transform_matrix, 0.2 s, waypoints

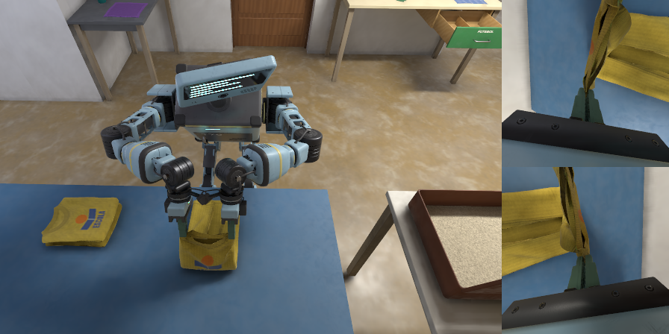R 670 -71 174, 42 0 -91, 91 0 42, 4. L 674 81 177, 43 0 -90, -90 2 -43, 4. Base. Camera 1109 146 1000, -65 -1 -76, -2 100 0
right matrix: 0.004 0.905 0.425 0.670 1.000 -0.003 -0.002 -0.071 -0.001 0.425 -0.905 0.174; gripper: 0.004
left matrix: -0.015 -0.905 0.426 0.674 -1.000 0.017 0.000 0.081 -0.007 -0.426 -0.905 0.177; gripper: 0.004
base: 0.000 0.000 0.000

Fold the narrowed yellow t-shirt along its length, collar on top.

right matrix: -0.005 0.882 0.471 0.642 1.000 0.004 0.003 -0.071 0.000 0.471 -0.882 0.161; gripper: 0.001
left matrix: -0.015 -0.877 0.481 0.642 -1.000 0.013 -0.006 0.081 -0.001 -0.481 -0.877 0.164; gripper: 0.003
